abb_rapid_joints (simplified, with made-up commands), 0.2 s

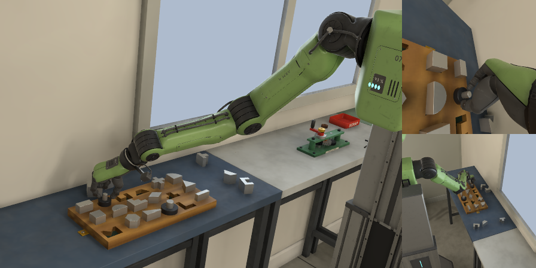R joints 13 35 59 -48 24, 478 -566 54, -18 -31 -93, 85 -52 1, 13, tips 15 27 124, 15 67 125, 6 43 74, -10 40 66. Torso joints 897. Camera 1145 558 786, -62 -69 -37, -77 63 12
MoveAbsJ [13.3,34.9,58.7,-47.6,24.0], v10, fine, tool0;
g_MoveTo 13.0;
Set_thumb [15.0,27.0,124.3];
Set_index [15.3,67.0,125.3];
Set_middle [6.4,43.0,73.5];
Set_ring [-10.0,40.5,65.9];
Set_torso [897.1];

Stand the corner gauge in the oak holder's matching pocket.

MoveAbsJ [13.1,35.2,59.7,-48.6,24.2], v20, fine, tool0;
Set_thumb [14.9,27.5,124.3];
Set_index [15.6,66.6,125.3];
Set_middle [6.3,43.7,74.3];
Set_ring [-10.0,40.4,65.4];
